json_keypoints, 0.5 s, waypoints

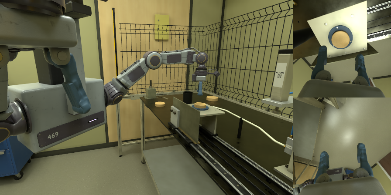R 450 -238 1241, 0 0 -100, 0 -100 0, 72. L 371 558 1108, 1 0 -100, 34 -94 0, 72. Base. Camera 621 -296 1294, -56 79 -25, 82 58 -1
{"right": {"points": [450.1, -238.5, 1361.2, 450.2, -192.4, 1241.2, 450.1, -284.4, 1241.2]}, "left": {"points": [370.5, 557.7, 1228.4, 386.8, 514.5, 1108.4, 355.6, 601.1, 1108.3]}, "base": [0.0, 0.0, 0.000]}

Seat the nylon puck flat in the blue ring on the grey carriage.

{"right": {"points": [450.1, -238.6, 1361.3, 450.1, -192.5, 1241.3, 450.1, -284.5, 1241.2]}, "left": {"points": [360.7, 542.8, 1255.9, 376.3, 499.6, 1135.9, 345.0, 586.1, 1135.9]}}
